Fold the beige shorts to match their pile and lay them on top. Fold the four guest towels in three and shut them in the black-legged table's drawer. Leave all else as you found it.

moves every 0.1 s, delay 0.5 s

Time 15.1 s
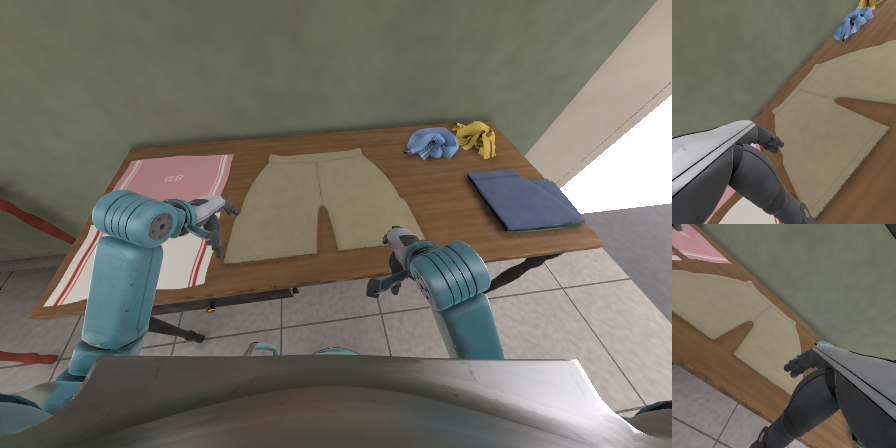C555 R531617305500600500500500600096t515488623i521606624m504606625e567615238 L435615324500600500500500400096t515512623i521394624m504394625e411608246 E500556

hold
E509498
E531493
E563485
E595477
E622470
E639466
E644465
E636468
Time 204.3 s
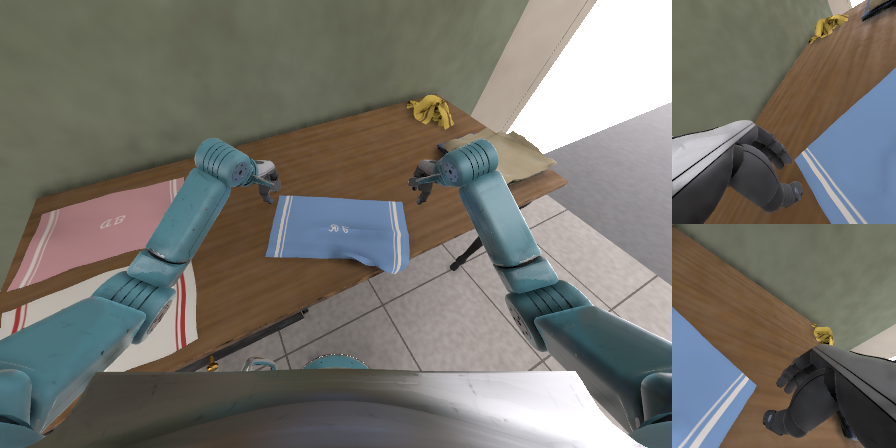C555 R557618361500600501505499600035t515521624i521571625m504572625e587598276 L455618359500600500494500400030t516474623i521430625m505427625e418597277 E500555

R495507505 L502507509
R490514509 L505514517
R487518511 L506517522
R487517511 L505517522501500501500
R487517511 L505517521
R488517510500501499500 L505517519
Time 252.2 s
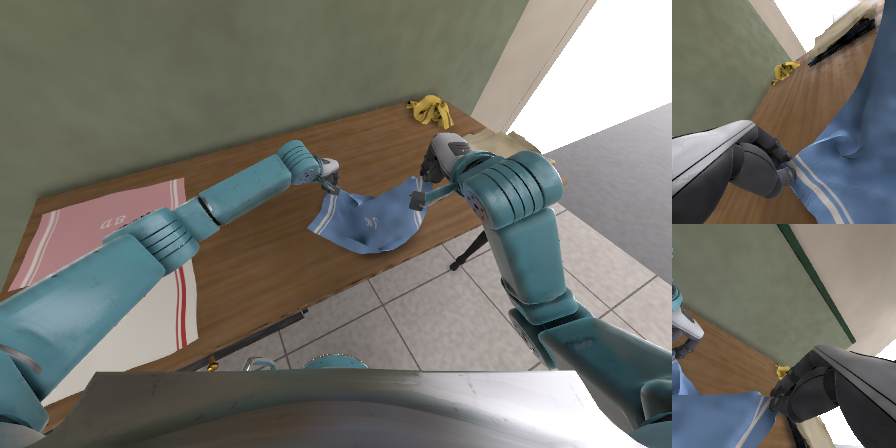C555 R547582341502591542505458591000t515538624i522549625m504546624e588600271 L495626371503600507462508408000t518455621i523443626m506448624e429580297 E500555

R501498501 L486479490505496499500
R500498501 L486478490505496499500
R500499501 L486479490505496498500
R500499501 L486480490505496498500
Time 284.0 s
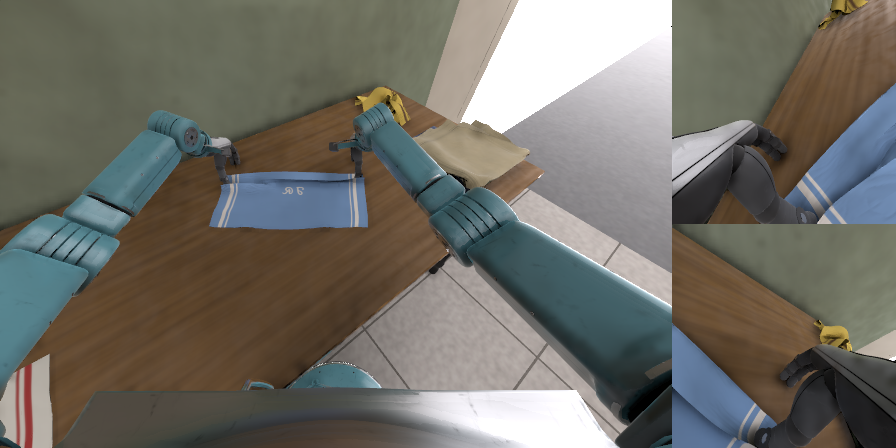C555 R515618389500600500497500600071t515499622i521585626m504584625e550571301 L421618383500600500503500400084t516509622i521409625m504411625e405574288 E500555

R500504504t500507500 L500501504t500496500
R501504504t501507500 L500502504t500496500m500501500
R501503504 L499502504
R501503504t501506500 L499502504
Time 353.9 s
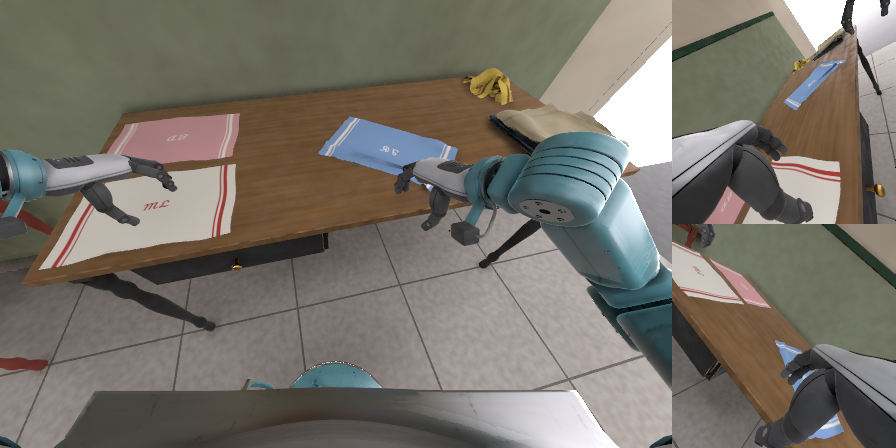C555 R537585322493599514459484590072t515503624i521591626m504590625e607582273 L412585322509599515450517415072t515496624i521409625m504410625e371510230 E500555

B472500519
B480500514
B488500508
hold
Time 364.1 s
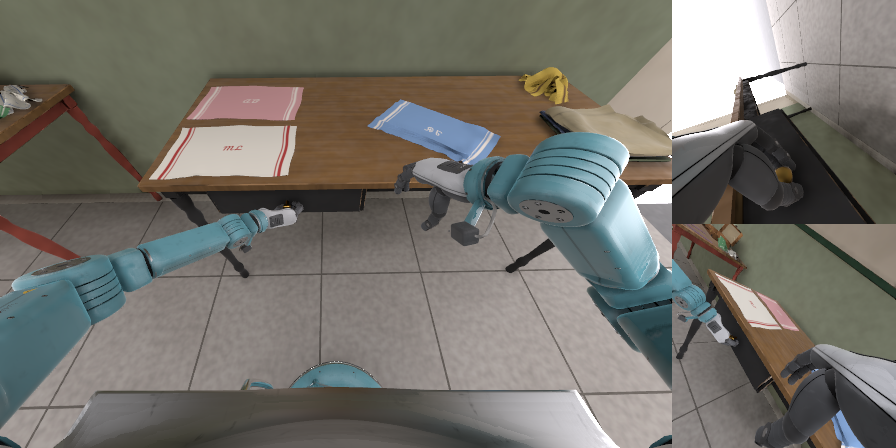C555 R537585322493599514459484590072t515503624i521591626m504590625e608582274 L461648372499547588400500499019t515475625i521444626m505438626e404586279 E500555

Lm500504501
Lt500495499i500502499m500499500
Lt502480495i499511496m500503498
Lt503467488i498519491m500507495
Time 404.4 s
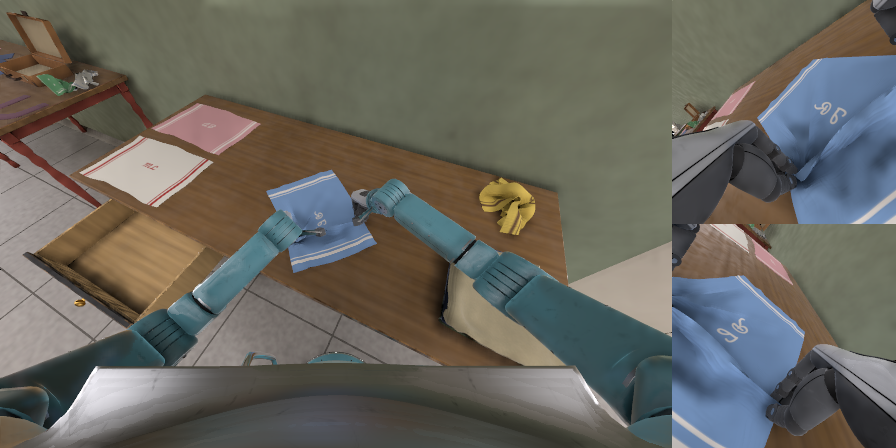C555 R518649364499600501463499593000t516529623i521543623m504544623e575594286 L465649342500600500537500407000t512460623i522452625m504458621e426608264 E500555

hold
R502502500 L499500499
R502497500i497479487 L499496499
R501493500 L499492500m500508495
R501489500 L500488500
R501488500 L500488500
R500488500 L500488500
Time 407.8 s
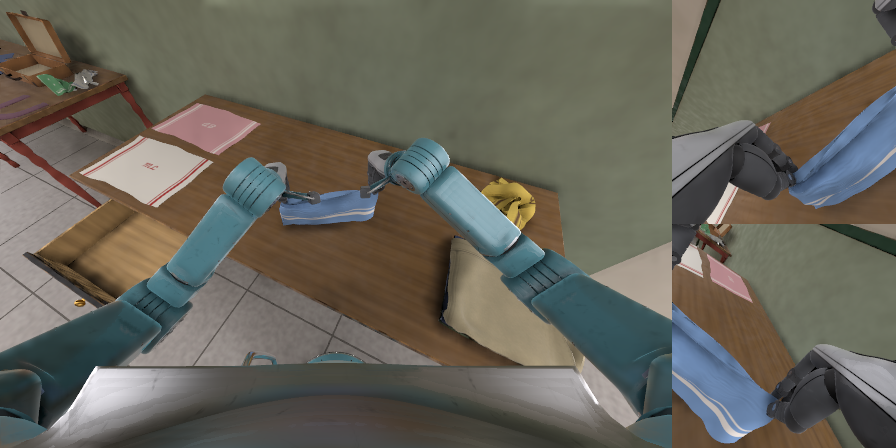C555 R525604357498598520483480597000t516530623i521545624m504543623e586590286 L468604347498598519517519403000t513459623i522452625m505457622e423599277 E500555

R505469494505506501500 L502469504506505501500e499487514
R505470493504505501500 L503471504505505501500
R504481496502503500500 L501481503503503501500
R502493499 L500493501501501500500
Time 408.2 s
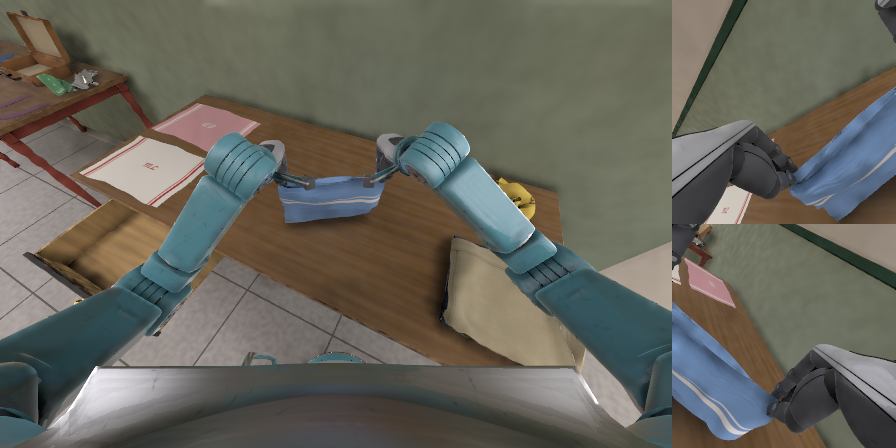C555 R527591354499596527491473596000t516530623i521545624m504543623e586587289 L470590349499596526509526404000t513459623i522452625m504457623e423595283 E500555

hold
hold
hold
hold
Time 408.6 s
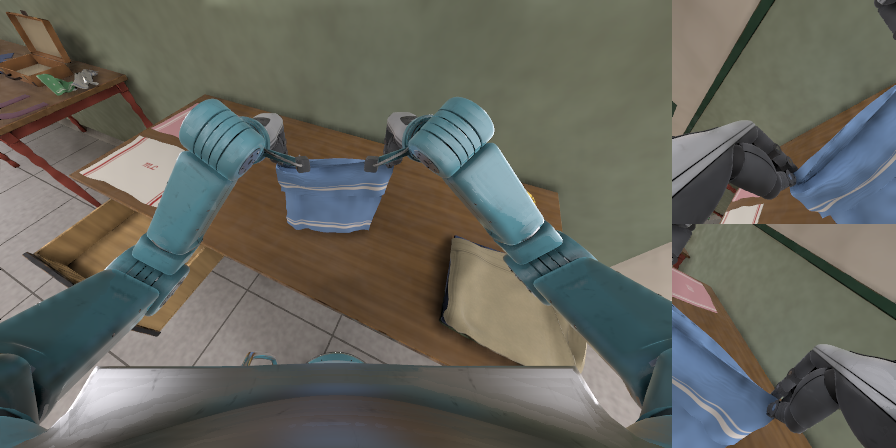C555 R529578352499594533498467594000t516530623i521545624m504543623e585584292 L471578351499594534502534406000t513459623i522452625m505457623e423590288 E500555

hold
hold
hold
hold
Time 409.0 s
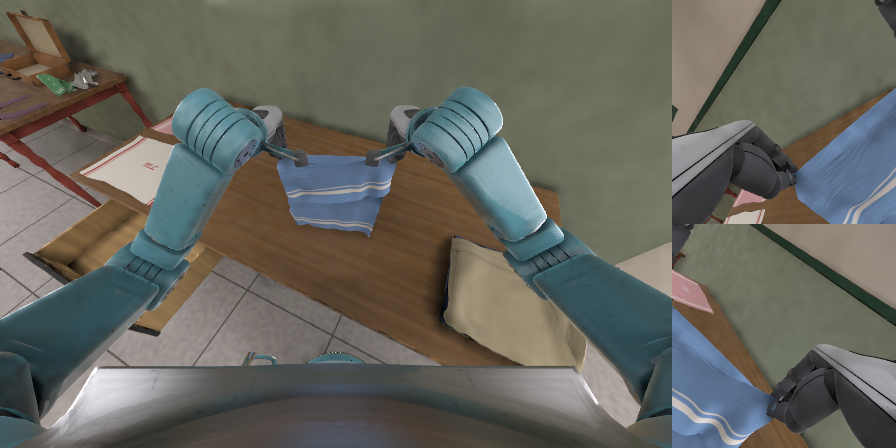C555 R530577352500594533499467594000t516530623i521545624m504543623e585584292 L471577351500594534501534406000t514459623i522453625m505457623e423590288 E500555

hold
hold
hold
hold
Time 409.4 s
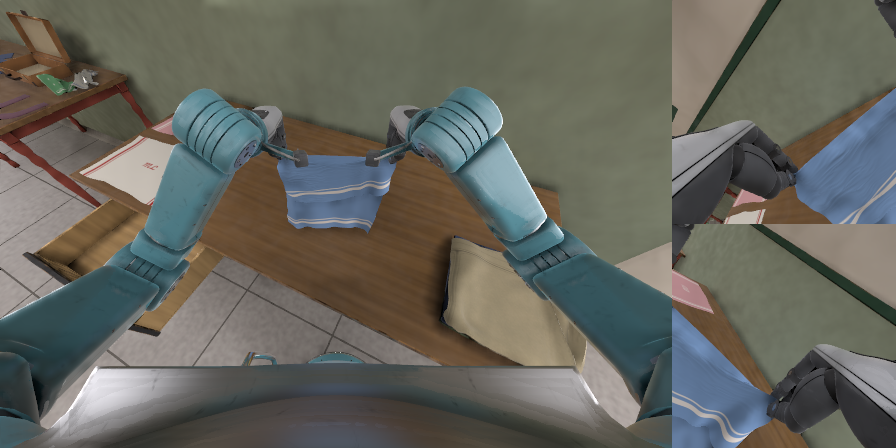C555 R529577352500594533499467594000t516530623i521545624m504543623e585584292 L471577351500594534502534406000t514459623i522453625m505457623e423590288 E500555

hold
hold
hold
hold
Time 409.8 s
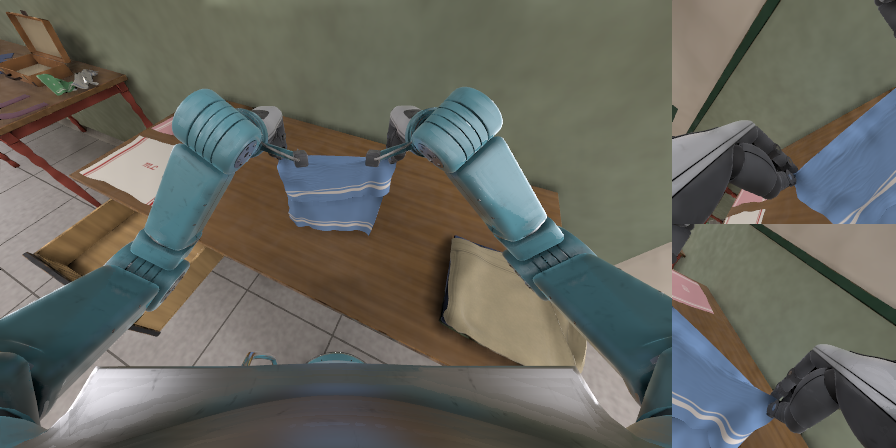C555 R529577352500594533499467594000t516530623i521545624m504543623e585584292 L471577351500594534502534406000t514459623i522453625m505457623e423590288 E500555

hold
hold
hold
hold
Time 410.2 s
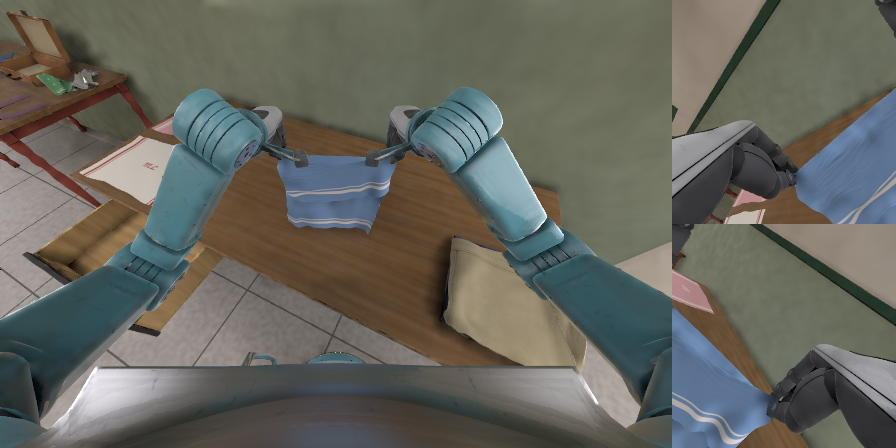C555 R529577352500594533499467594000t516531623i521545624m504543623e585584292 L471577351500594534502534406000t514459623i522453625m505457623e423590288 E500555

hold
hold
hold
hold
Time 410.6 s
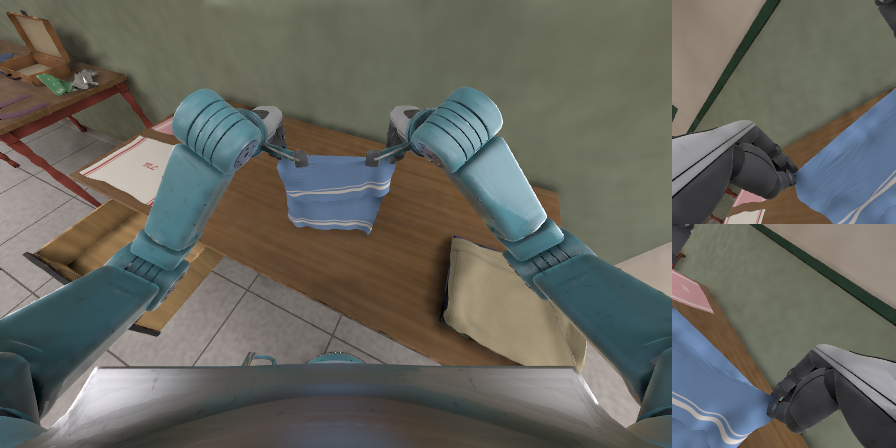C555 R529577352500594533499467594000t516531623i521545624m504543623e585584292 L471577351500594534502534406000t514459623i522453625m505457623e423590288 E500555

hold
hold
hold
B499502499
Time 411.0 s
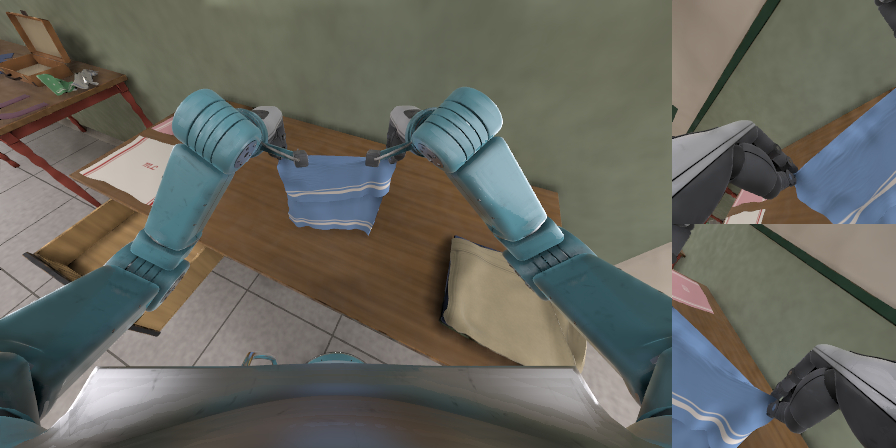C555 R529577352500594533499467594000t516531623i521545624m504543623e585584292 L471577351500594534502534406000t514459623i522453625m505457623e423590288 E500555

B499506498
B498511497
B497516496
B495521494
B494525493
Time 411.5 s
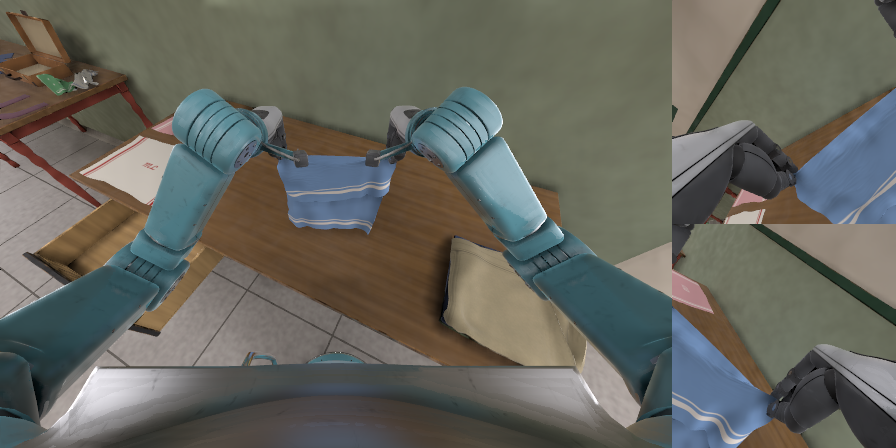C555 R529577352500594533499467594000t516531623i521545624m504543623e584584292 L471577351500594534502534406000t514459623i522453625m505457623e423590288 E500555

B493530492
B493534490
B492538489
B491542488
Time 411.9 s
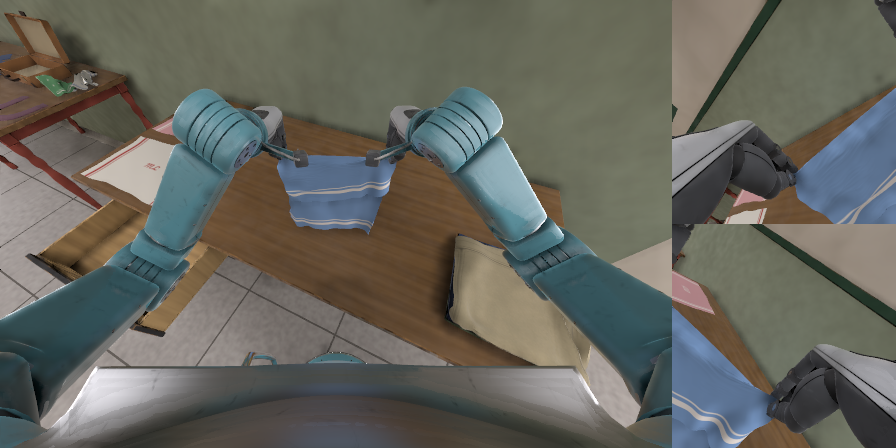C555 R529577352500594533499467594000t516531623i521545624m504543623e584584292 L471577351500594534502534406000t514459623i522453625m505457623e423590288 E500555

B490547487
B490550486
B489553485
B488557484
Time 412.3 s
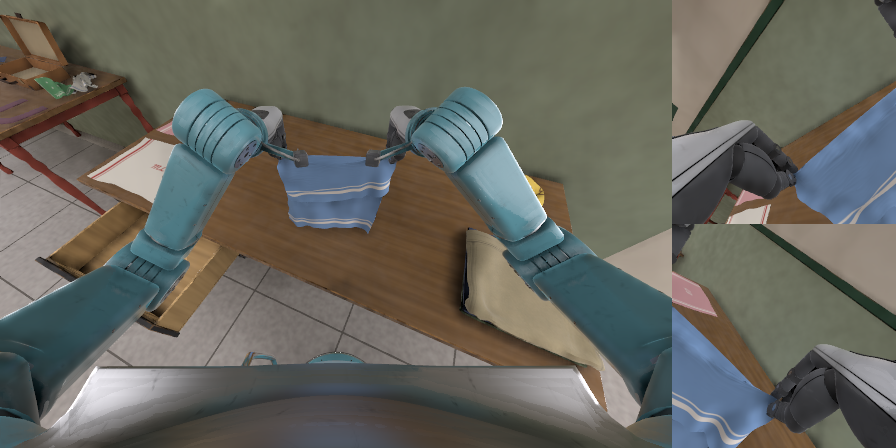C555 R529577352500594533499467594000t516531623i521545624m504543623e585584292 L471577351500594534502534406000t514459623i522453625m505457623e423590288 E500555

Rt504536484 B488560483
B487562482
B487564482
B487567481
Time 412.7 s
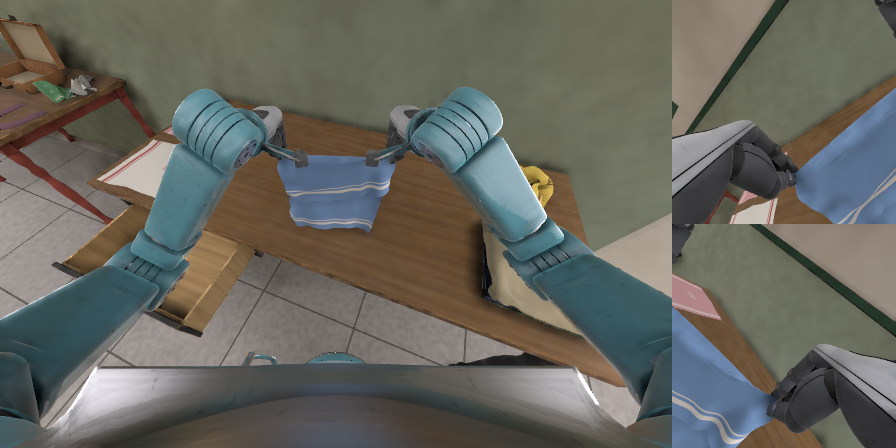C555 R529577352500594533499467594000t516531623i521545624m504543623e585584292 L471577351500594534502534406000t514459623i522453625m505457623e423590288 E500555

B486569481
B485570480
B485571480
B486572480
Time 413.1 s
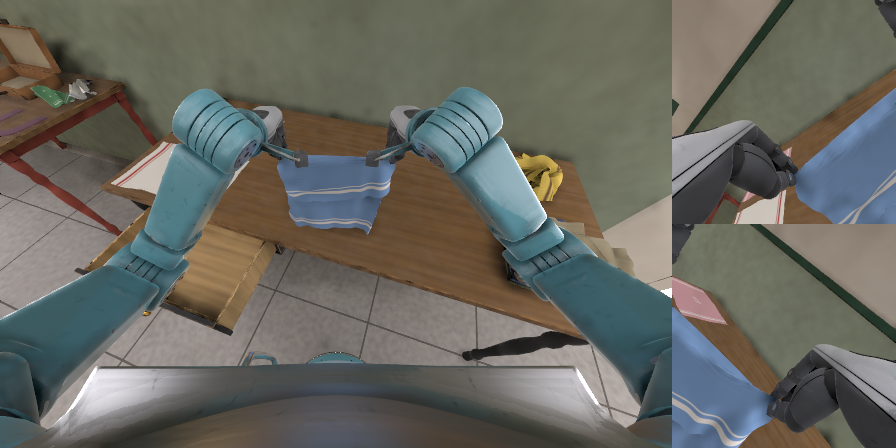C555 R529577352500594533499467594000t516531624i521545624m504543624e585584292 L471577351500594534502534406000t514459623i522453625m505457623e423590288 E500555

B486573480
B485573479
B485572479
B485572479
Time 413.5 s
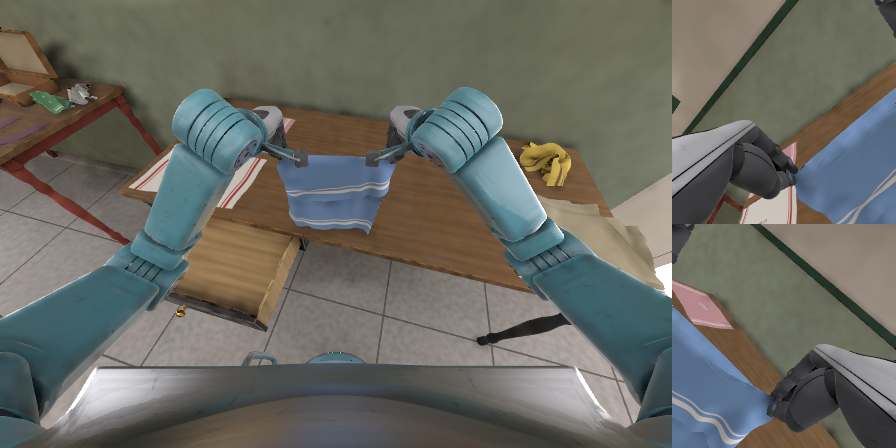C555 R529577352500594533499467594000t516531624i521545624m504543624e585584292 L471577351500594534502534406000t514459623i522453625m505457623e423590288 E500555

B486571480
B486570480
B486568481
B486567481
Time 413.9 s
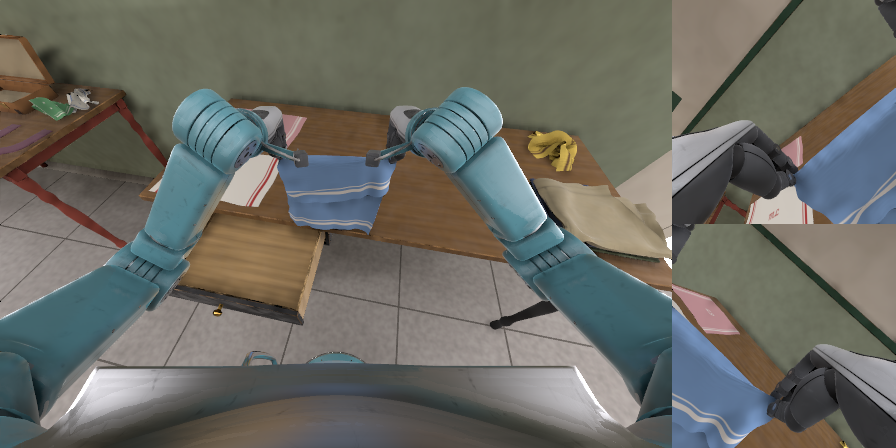C555 R529577352500594533499467594000t515531624i521545624m504543624e585584292 L471577351500594534502534406000t513459623i522453625m505457623e423590288 E500555

B487565482
B487562483
B488559483
B488557484
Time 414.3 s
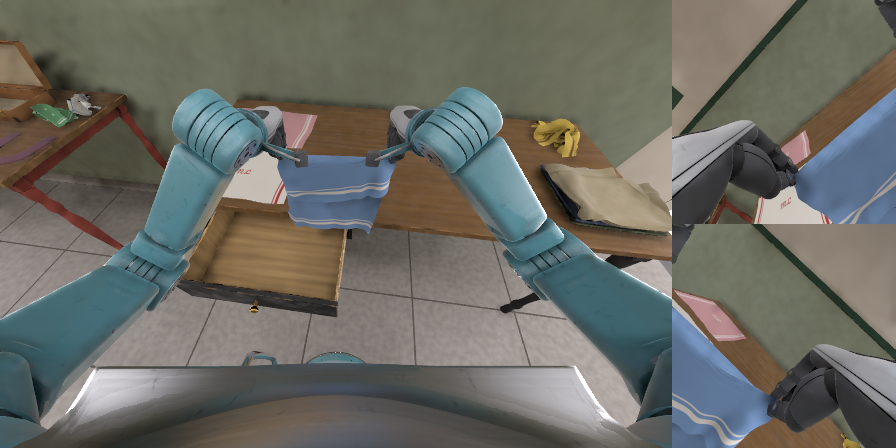C555 R529577352500594533499467594000t515531624i521545624m504544624e585584292 L471577351500594534502534406000t513459623i522453625m505457623e423590288 E500555

B489554485
B490550486
B491546487
B491542488
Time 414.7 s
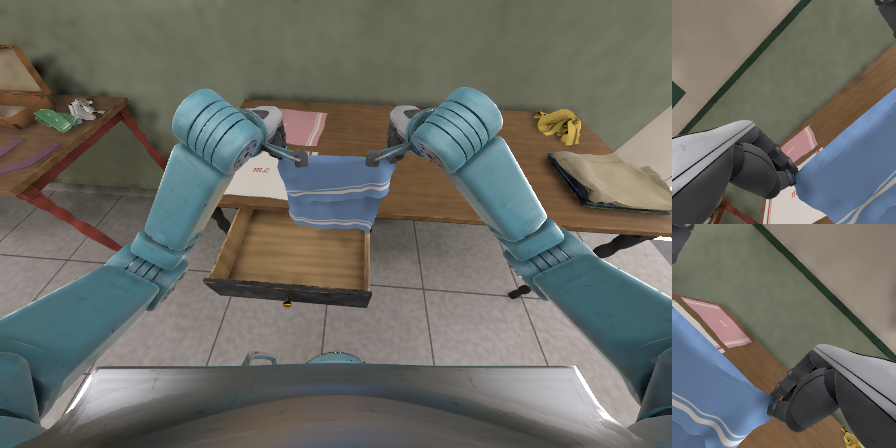C555 R530577352500594533499467594000t515531624i521545624m504544624e585584292 L471577351500594534502534406000t513459623i522453624m505457623e423590288 E500555

B492538489
B493534490
B493529491
B494525493
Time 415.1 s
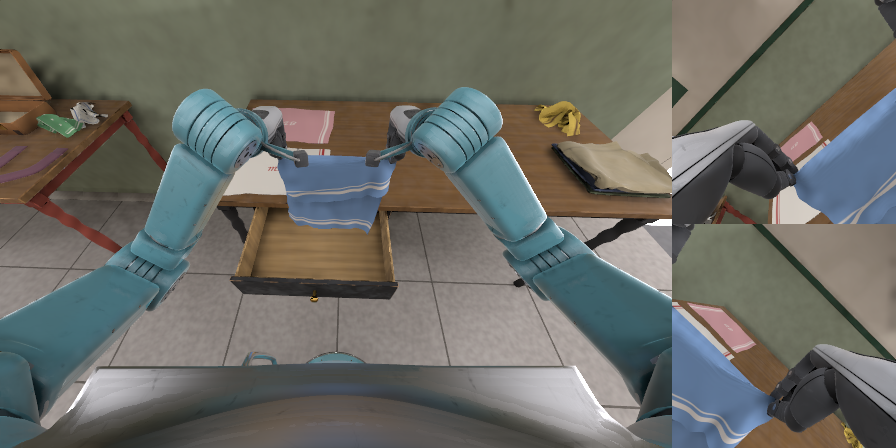C555 R530577352500594533499467594000t515531624i521545624m504544624e585584292 L471577351500594534502534406000t513458623i522453625m505457623e423590288 E500555

B496520495
B497515496
B498511497
B498506498
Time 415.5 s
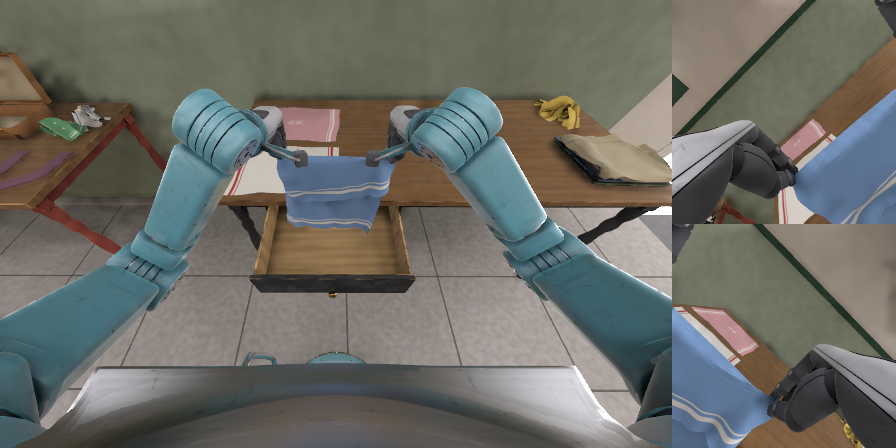C555 R530577352500594533499467594000t515531624i521545624m504544624e585584292 L471577351500594534502534406000t513458623i522453624m505457623e424590288 E500555

hold
hold
hold
hold
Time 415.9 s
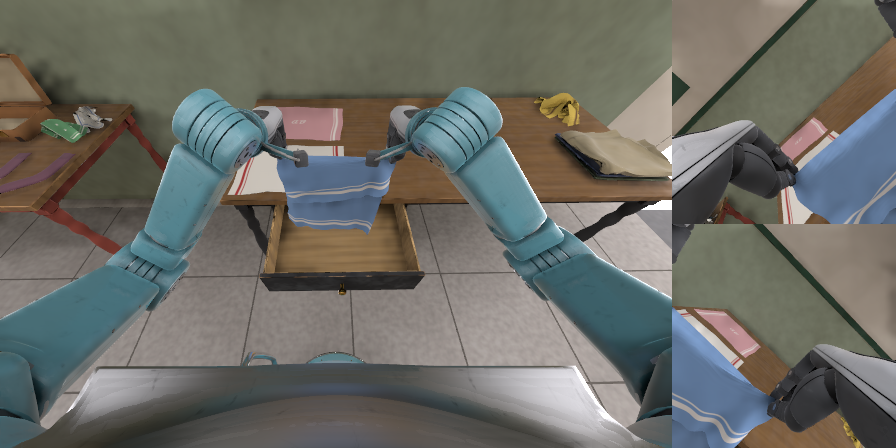C555 R529577352500594533499467594000t515531624i521545624m504544624e585584292 L471577351500594534502534406000t513458623i522453624m505457623e423590288 E500555

hold
hold
hold
hold
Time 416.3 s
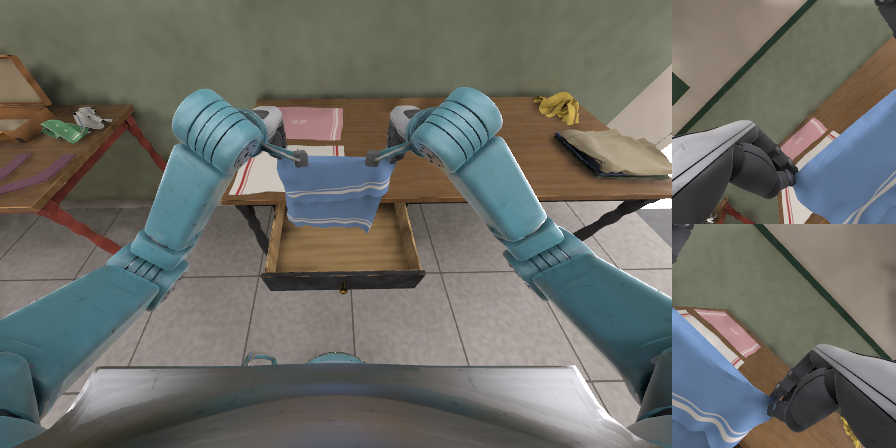C555 R529577352500594533499467594000t515531624i521545624m504544624e584584292 L471577351500594534502534406000t513458623i522453624m505457623e423590288 E500555

hold
hold
R500500500
L500500500
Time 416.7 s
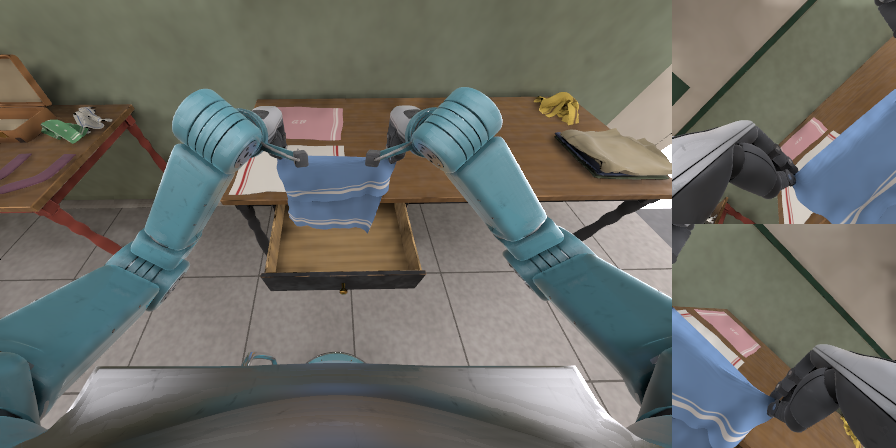C555 R529577352500594533499467594000t515531624i521545624m504543624e585584292 L471577351500594534502534406000t513458623i522453624m505457623e423590288 E500555

hold
hold
hold
hold
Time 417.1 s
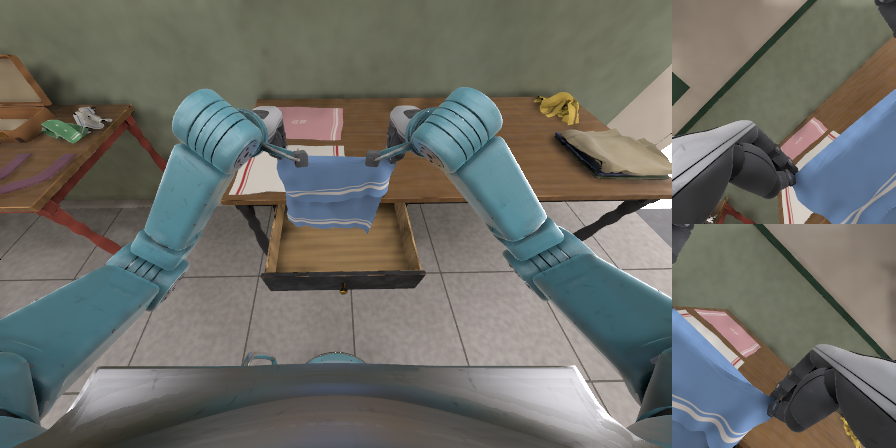C555 R529577352500594533499467594000t515531624i521545624m504543624e585584292 L471577351500594534502534406000t513458623i522453624m505457623e423590288 E500555

hold
Rt504536483
hold
hold
hold
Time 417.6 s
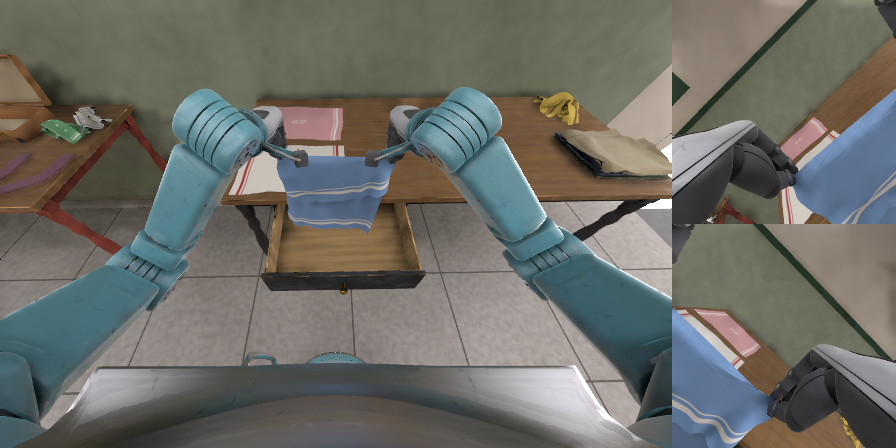C555 R529577352500594533499467594000t515531624i521545624m504543624e585584292 L471577351500594534502534406000t513458623i522453624m505457623e423590288 E500555

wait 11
R505514495 L504514493
R510529489499499500500 L509529487499499500500
R512536486 L512536484498499500500
R512536486499499500500 L512535484499499500500
R512536487498498500500 L511536484499499500500
R511535487 L510534484499499500500
R507528487 L507529485498499500500
R503523486498500500500 L503523486498500500500e494507486
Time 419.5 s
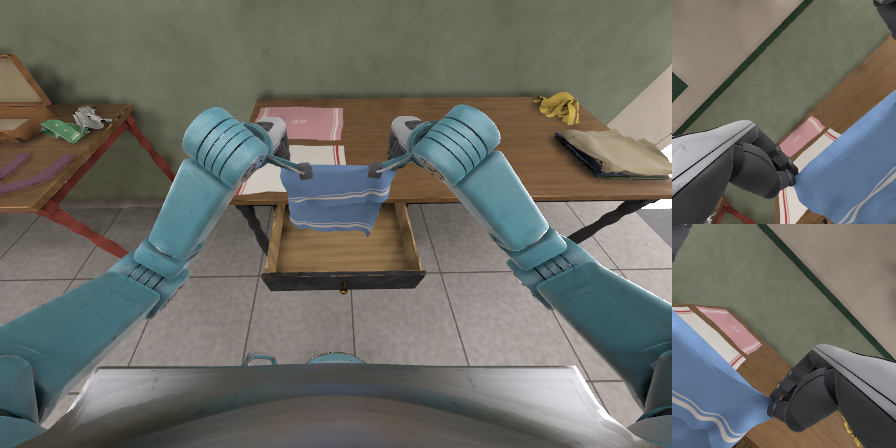C555 R532585349499595533498467595000t515531624i521545624m504543624e590589285 L473585348499594533502533406000t513458623i522453624m505457623e424595283 E500555

R500519487 L500519486498500500500
R499519487498500500500e506503488 L499519486
R500519486498500500500 L500519486498500500500
R501518487 L500518488
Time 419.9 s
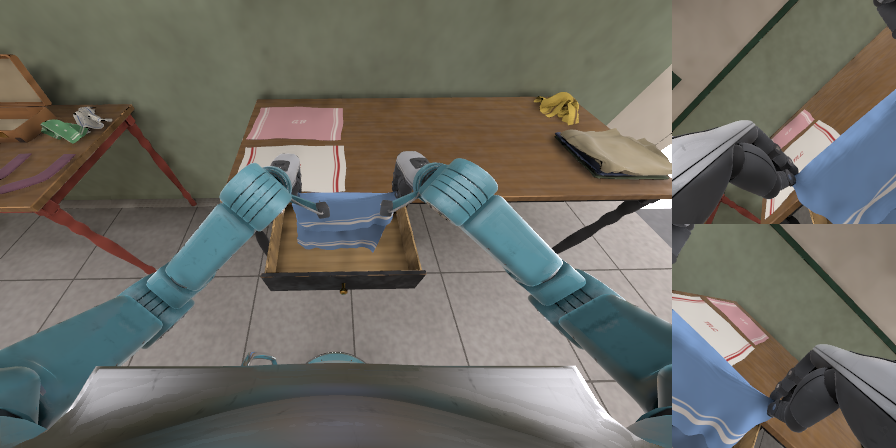C555 R536600343499595531496469595000t515531624i521545624m504543624e597594273 L478599341499595531504531405000t513458623i522453624m505457623e424602274 E500555

R500514493 L500514493
R500510500 L499510499
R500508503 L499508503
R500507504 L500507504
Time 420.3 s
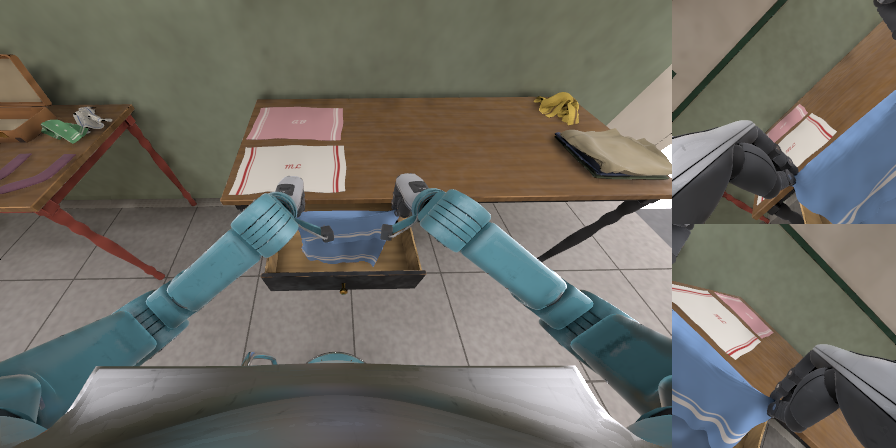C555 R537608338499596529496471596000t515531624i521545624m504543624e599596268 L478608335499596529504529404000t513458623i522453624m505457623e422604268 E500555

R500506507 L500506508
R501505512 L500505512
R500505515 L500504515
R500505515501500500500 L500504514501500500500
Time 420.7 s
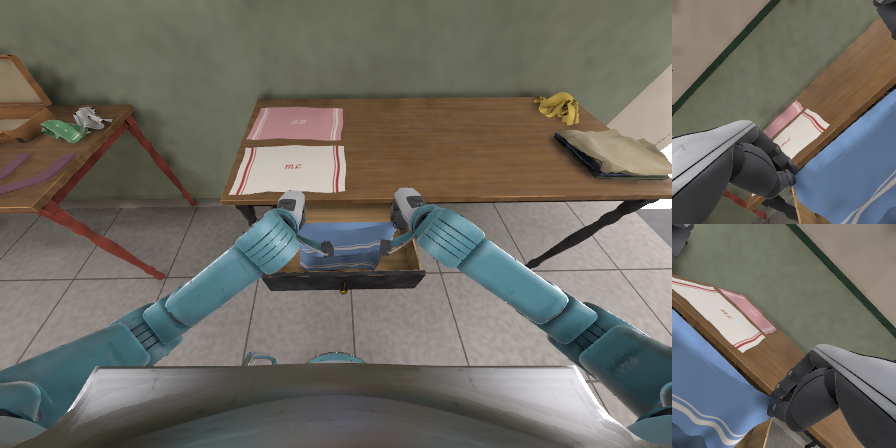C555 R537613335499596528496472596000t515531624i521545624m504543624e600597265 L478613333499596528504528404000t513458623i522453625m505457623e420605265 E500555

R500504514 L500505514
R501504514 L499505514
R500505514501500500500 L499505515501500500500
R500505514 L500505515
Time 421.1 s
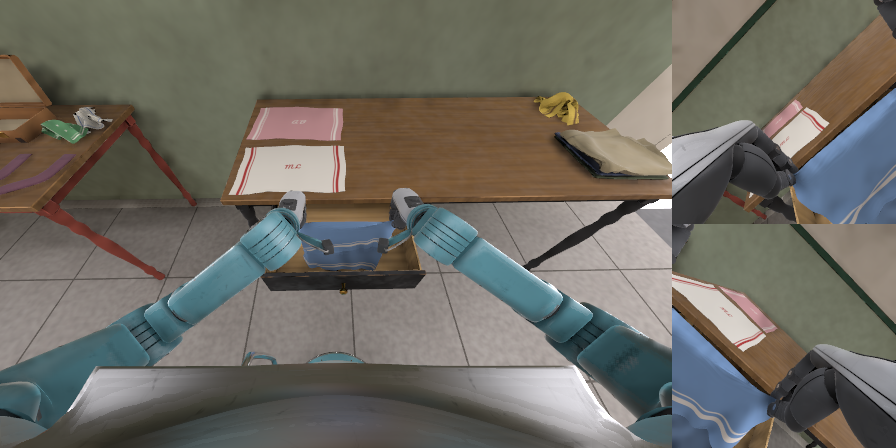C555 R537616339499596528496472596000t515531624i521545624m504543624e599598266 L478616337499596528504528404000t513458623i522453625m505457623e421605266 E500555

R500505514501500500500 L500505514501501500500
R501505515501500500500 L500504514e498497506
R501505515 L499505514501500500500e499497507
R500505514501500500500 L499506514e501497505
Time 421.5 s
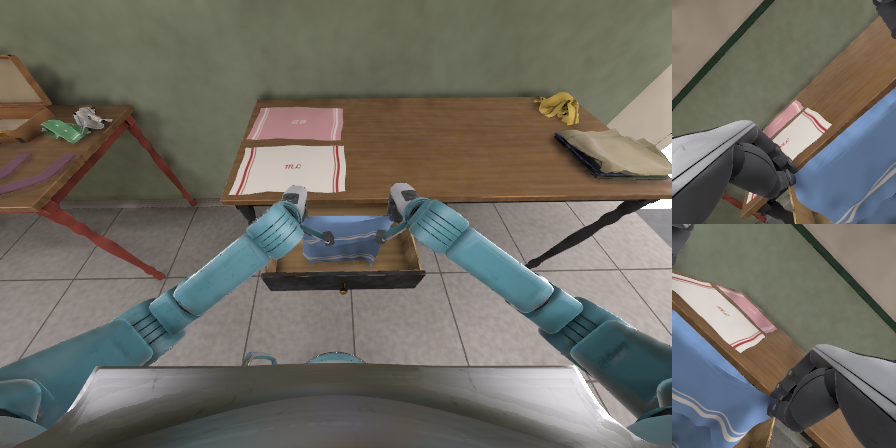C555 R537618345499596529496471596000t515531624i521545624m504543624e597598268 L478618343498596529504529404000t513458623i522453625m505457623e422604268 E500555

R500508514502500500500 L500509514502500500500e502498503
R500512515 L500512515
R500515516 L500514516
R500515516501500500500 L499514517501500499500
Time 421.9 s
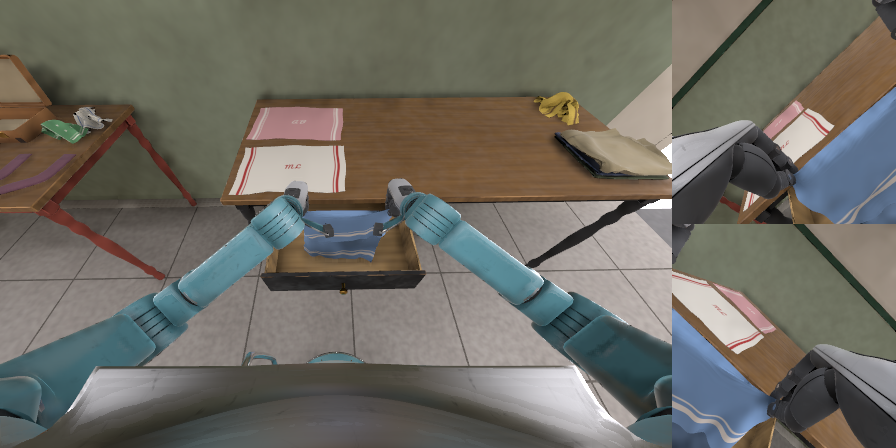C555 R537620351499595530496470595000t515531624i521545624m504543624e595597270 L478620349499595530503530405000t513458623i522453624m505457623e422603271 E500555

R500515515502500500500 L499515516502500499500
R500515515e495500505 L499515515502500500500
R501515516 L500515515
R501514515501500500500 L500514515501500500500
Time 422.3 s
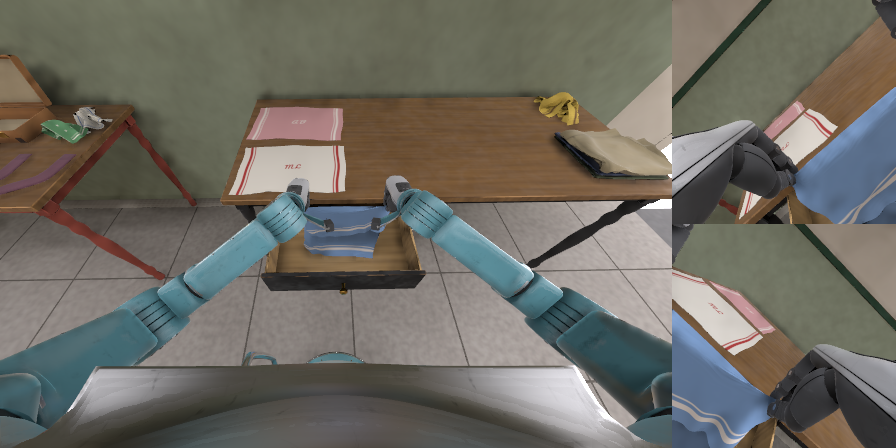C555 R536624358499595531496469595000t515531624i521545624m504543624e593598272 L478624355498595531504531405000t513458623i522453624m505457623e423602272 E500555

R500509509 L500509510
L499503503501500500500
hold
hold
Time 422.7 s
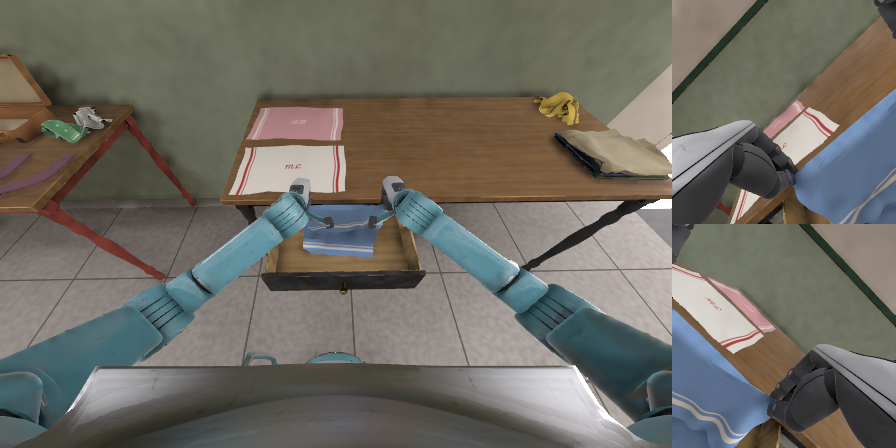C555 R536631364499594533496467594000t515531624i521545624m504543624e590598274 L478630362498594533504533406000t513458623i522453624m505457623e426602274 E500555

L500500500
hold
hold
hold
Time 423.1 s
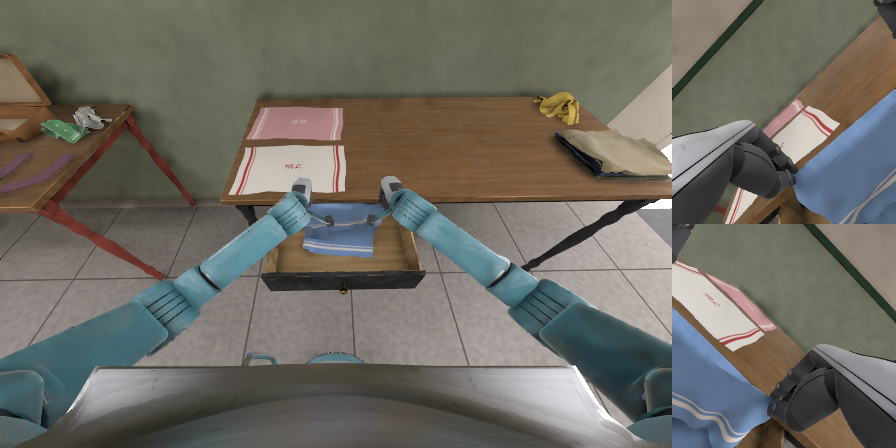C555 R536634368499594534496466594000t515531624i521545624m504543624e588598275 L478633365498594534504534406000t513458623i522453624m505457623e427602274 E500555

hold
hold
hold
hold
